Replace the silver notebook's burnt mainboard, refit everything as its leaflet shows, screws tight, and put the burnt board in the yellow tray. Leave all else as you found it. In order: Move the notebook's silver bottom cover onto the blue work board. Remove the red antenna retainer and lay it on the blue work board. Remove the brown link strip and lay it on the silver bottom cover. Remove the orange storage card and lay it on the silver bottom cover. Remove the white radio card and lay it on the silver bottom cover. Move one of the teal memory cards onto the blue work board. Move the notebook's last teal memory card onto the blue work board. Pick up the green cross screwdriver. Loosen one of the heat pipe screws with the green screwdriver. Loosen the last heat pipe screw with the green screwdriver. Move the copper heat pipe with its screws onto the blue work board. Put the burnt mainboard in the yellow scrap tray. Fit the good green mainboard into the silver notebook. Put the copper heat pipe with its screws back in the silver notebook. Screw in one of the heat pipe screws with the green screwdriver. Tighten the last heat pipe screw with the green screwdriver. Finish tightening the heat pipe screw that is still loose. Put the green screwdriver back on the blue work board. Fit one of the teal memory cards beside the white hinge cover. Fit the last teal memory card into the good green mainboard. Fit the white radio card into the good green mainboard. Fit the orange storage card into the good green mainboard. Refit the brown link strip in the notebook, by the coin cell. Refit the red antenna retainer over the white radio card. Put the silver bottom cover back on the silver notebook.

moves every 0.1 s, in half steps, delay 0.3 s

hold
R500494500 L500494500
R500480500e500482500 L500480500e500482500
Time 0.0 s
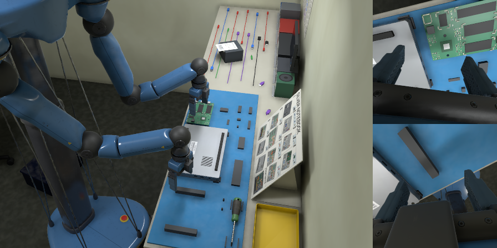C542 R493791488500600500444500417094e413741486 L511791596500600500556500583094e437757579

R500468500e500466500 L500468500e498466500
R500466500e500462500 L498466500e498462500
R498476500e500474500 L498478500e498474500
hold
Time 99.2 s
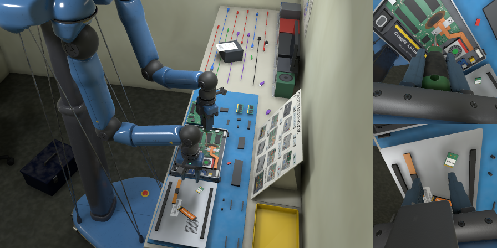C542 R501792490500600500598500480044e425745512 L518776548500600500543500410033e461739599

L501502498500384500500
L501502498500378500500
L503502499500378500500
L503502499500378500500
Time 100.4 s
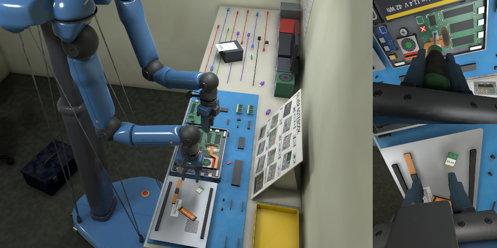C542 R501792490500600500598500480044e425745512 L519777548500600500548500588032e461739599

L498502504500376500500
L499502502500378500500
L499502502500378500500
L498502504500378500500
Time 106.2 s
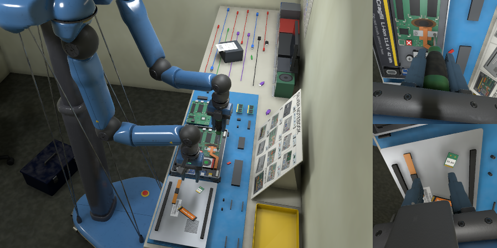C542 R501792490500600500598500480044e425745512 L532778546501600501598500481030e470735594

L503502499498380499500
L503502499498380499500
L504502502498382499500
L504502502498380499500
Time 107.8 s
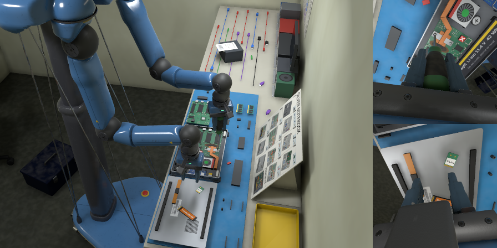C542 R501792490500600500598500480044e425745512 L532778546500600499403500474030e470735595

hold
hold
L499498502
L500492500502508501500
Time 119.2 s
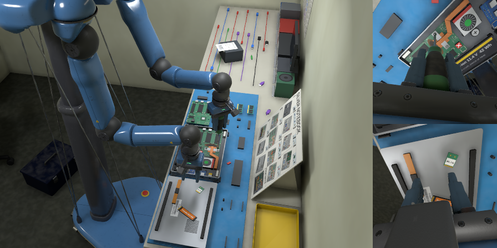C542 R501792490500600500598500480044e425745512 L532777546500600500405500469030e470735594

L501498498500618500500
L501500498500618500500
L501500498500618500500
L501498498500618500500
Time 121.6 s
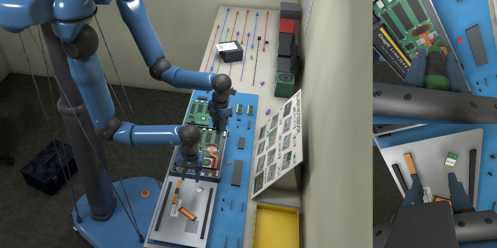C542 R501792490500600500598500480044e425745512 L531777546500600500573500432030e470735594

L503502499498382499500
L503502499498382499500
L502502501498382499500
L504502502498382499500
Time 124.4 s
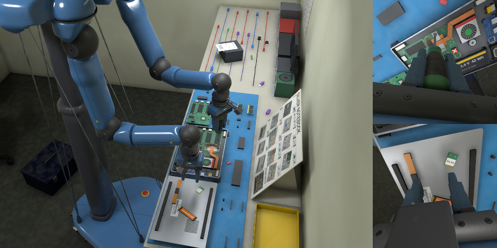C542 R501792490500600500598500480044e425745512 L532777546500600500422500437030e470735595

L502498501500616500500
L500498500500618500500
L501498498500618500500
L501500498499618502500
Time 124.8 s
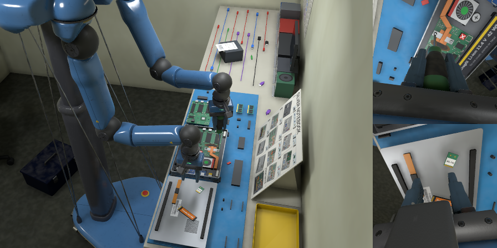C542 R501792490500600500598500480044e425745512 L532776546500600500401500513030e470735594

L501500498499618502500
L501498498500618500500
L501498498500618500500
L498498499500618500500
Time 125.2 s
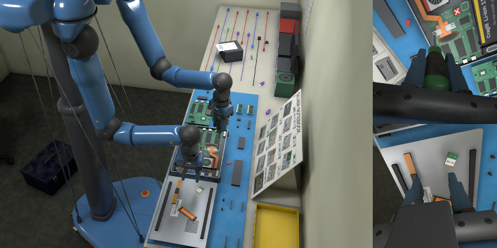C542 R501792490500600500598500480044e425745512 L532776546499600500439500579030e470735594

L498498499500618500500
L498500499500618500500
L499500497500618500500
L498500499500618500500
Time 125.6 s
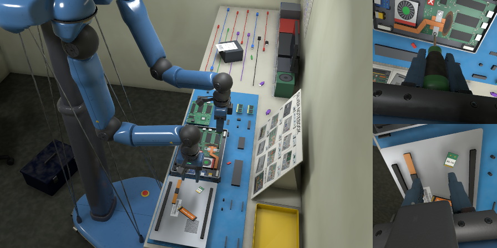C542 R501792490500600500598500480044e425745512 L532776546500600500535500594030e471734594

L498498499500618500500
L497498501500618500500
L497498501500618500500
L497500501500618500500
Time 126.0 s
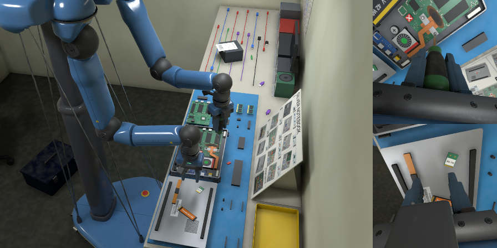C542 R501792490500600500598500480044e425745512 L532776545500600500591500541030e471734594

L497500501500618500500
L499498502500618500500
L499498502500610500500
L499504502498568499500
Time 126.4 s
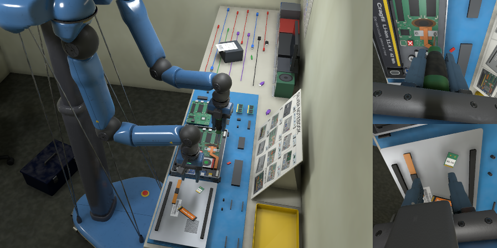C542 R501792490500600500598500480044e425745512 L531776546500600500589500454030e470735594

L500510500498516499500
L500506500500454500500
L499504497500406500500
L501504498500386500500
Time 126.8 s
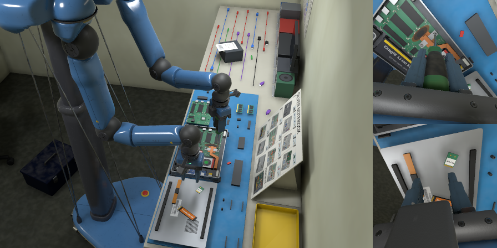C542 R501792490500600500598500480044e425745512 L531777546500600500545500411030e470735594

L501502498500382500500
L503502499498380499500
L503502499498382499500
L503502499498382499500
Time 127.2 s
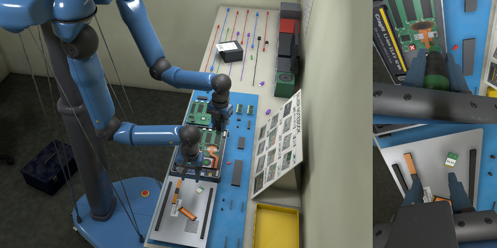C542 R501792490500600500598500480044e425745512 L531777546500600501595500470030e470735594

L503502499498380499500
L504502502498380499500
L504502502498382499500
L502502501500382500500
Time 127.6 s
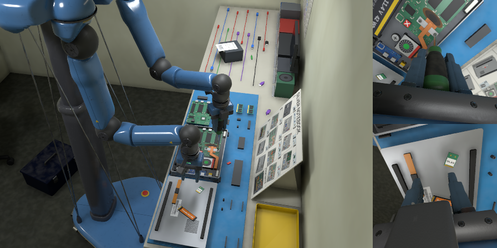C542 R501792490500600500598500480044e425745512 L532777546500600501589499546030e470735594

L502502501500382500500
L501502503500382500500
L501502503500382500500
L499502502501380498500
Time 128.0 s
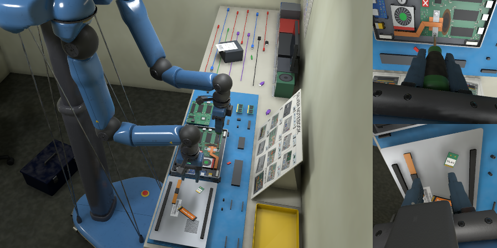C542 R501792490500600500598500480044e425745512 L532777546500600500519500598030e471734594

L499502502501380498500
L499502502500382500500
L499502502500382500500
L497502501500380500500
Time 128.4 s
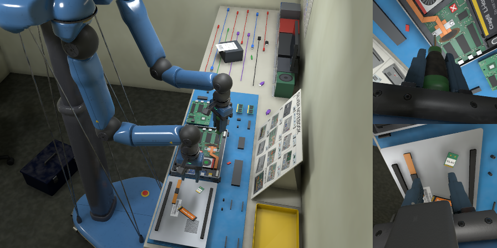C542 R501792490500600500598500480044e425745512 L532777546500600500427500568030e470735594

L497502501500382500500
L497502501500382500500
L498502499502390501500
L498502499502432501500
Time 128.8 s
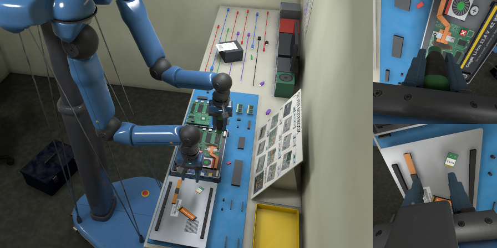C542 R501792490500600500598500480044e425745512 L532777546500600499401500485030e470735595

L498502499500476500500
L499502502500496500500
hold
hold
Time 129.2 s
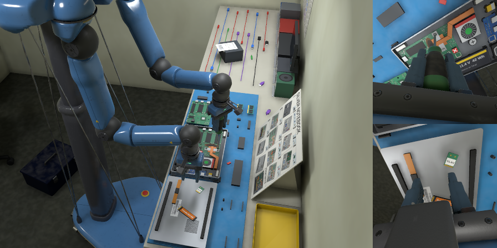C542 R501792490500600500598500480044e425745512 L532777546500600500422500437030e470735594

L500498500
L500492500500508500500
L500492500500550500500
L500496500500596500500
L500498500500616500500
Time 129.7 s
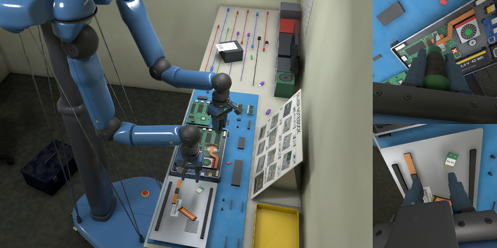C542 R501792490500600500598500480044e425745512 L532777546500600500423500437030e470735595

L502498501500618500500
L502498501500618500500
L503500499500618500500
L501500498500618500500
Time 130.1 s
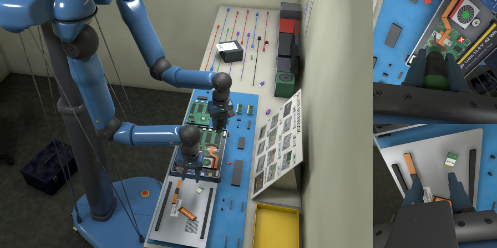C542 R501792490500600500598500480044e425745512 L532776546500600500400500491030e470735594

L501498498500618500500
L501498498500618500500
L499498497500618500500
L499498497500618500500
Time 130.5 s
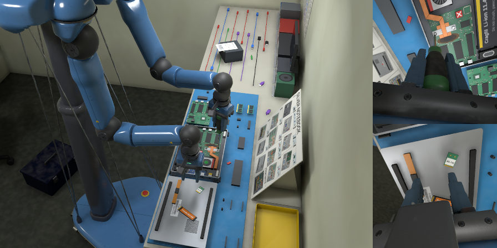C542 R501792490500600500598500480044e425745512 L532776546500600500440500580030e471735594

L498498499500618500500
L498500499500618500500
L498500499500618500500
L498498499500618500500
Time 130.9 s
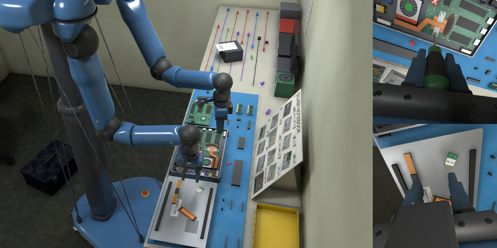C542 R501792490500600500598500480044e425745512 L532776546500600500514500599030e471734594

L498498499500618500500
L498500499500618500500
L497500501500618500500
L497498501500618500500
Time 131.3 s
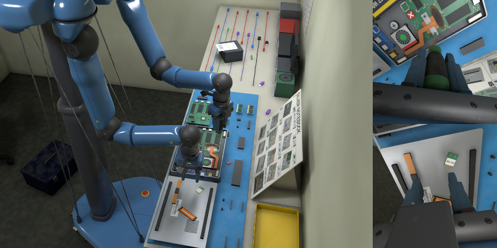C542 R501792490500600500598500480044e425745512 L532776545500600500586500551030e471734594

L497498501500618500500
L499498502498618499500
L499500502498610499500
L499504502500568500500
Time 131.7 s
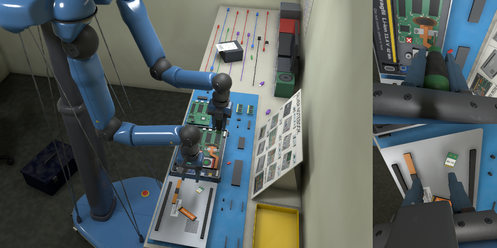C542 R501792490500600500598500480044e425745512 L532776545500600500594500465030e470735594

L499508502500516500500
L500506500500454500500
L499504497500406500500
L499502497500386500500
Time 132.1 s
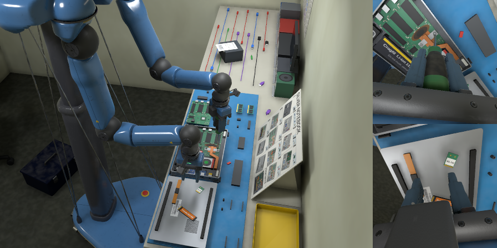C542 R501792490500600500598500480044e425745512 L531777546500600500546500411030e470735594

L501502498500382500500
L503502499497382501500
L503502499498380499500
L503502499498380499500
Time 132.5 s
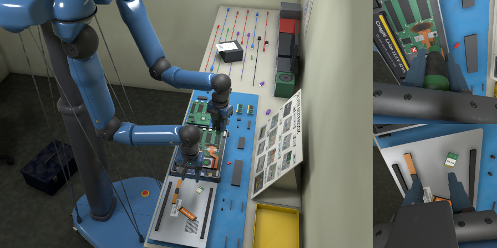C542 R501792490500600500598500480044e425745512 L531777546501600501586500450030e470735594

L503502499498382499500
L502502501498380499500
L502502501500380500500
L504502502500382500500
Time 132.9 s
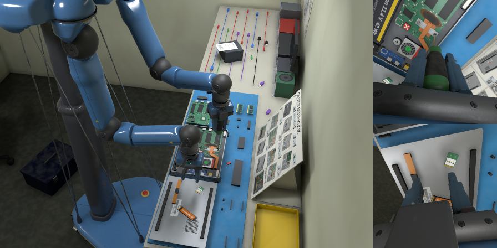C542 R501792490500600500598500480044e425745512 L532777546500600501593500536030e470735594

L502502501498382499500
L501502503498380499500
L501502503500382500500
L501502503500382500500
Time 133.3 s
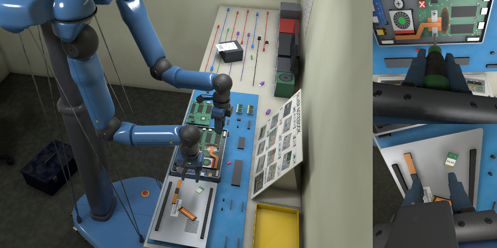C542 R501792490500600500598500480044e425745512 L532777546500600501530500595030e471734594

L499502502501382498500
L499502502501382498500
L499502502500380500500
L497502501500382500500
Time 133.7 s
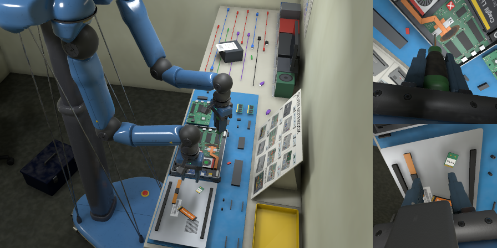C542 R501792490500600500598500480044e425745512 L532777546499600500444500583030e471735594

L497502501500382500500
L497502501500382500500
L497502501500390500500
L498502499502432501500
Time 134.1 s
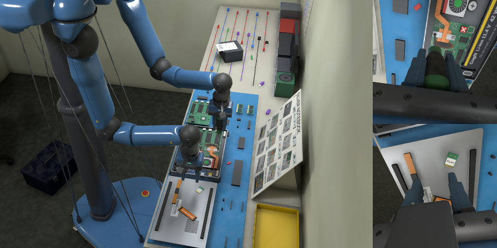C542 R501792490500600500598500480044e425745512 L532777546500600500400500507030e470735594

L498502499502476501500
hold
hold
L499496502
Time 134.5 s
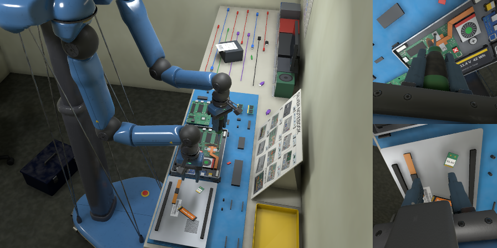C542 R501792490500600500598500480044e425745512 L532777546500600500422500437030e470735594

L499490502
L500482500
R502498505500500500473 L500478504500500500500
R511494529 L508478530498494495500
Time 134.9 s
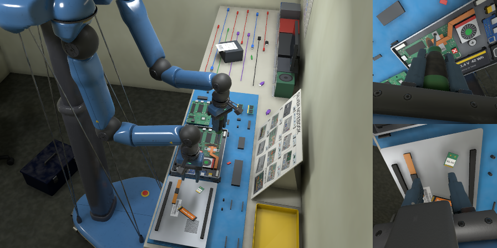C542 R501792490500600500598500480044e425745512 L531777546500600500423500437030e470735594

R521490556 L518480561497488488500
R533486578 L526480584498484486500
R538484590 L528478598497482488500
R539484594 L529476601495484487500
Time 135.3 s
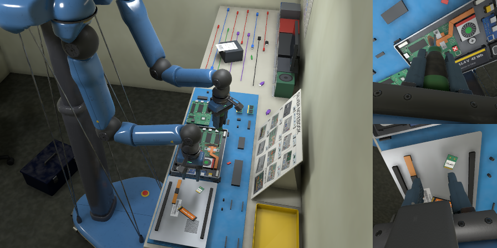C542 R503791492500600500598500480037e426745512 L532773549502600499424501435030e470735596

R540484595 L531476602495484487500
R539484592 L530476599497484488500
R540482591 L530478599495484487500
R539482592 L529476601496484485500
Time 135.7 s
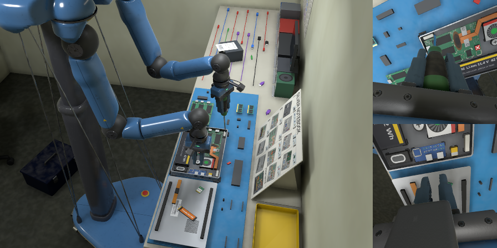C542 R510788511500600500598500480017e432744514 L538768569512599497433506426030e465739605

R538484592 L528476603495482487500
R533486578 L529476601495484487500
R526488560 L531478602493484486500
R514492533 L531476602493484486500
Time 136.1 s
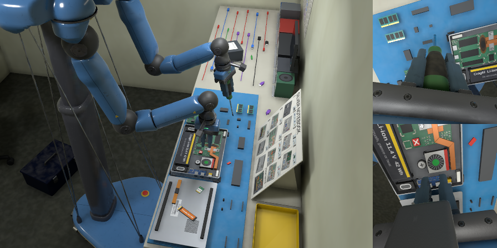C542 R520784534500600500598500480017e444741520 L546762594524597495445509417030e462742615

L528476598492484488500
L528474598492484488500
L528476598492484488500
L526480584491484487500
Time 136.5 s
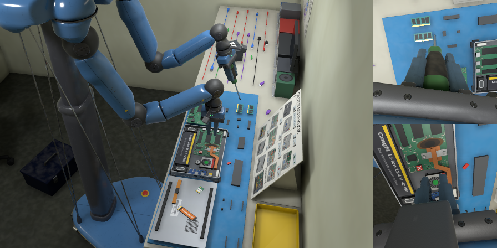C542 R525782545500600500598500480017e449739524 L552757617534594493456509411030e463741621

L519484564492486488500
L510490535495492491500
hold
L498498499
